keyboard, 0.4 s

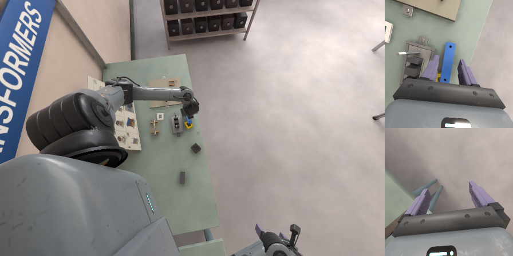R 341 781 -192, 9 97 21, 94 -1 -33, 94. L -30 872 442, -11 94 33, 96 2 27, 47. Base. Head 62 69. Camera 923, 0 93 36, 100 0 0

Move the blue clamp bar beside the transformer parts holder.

L> f20 s1
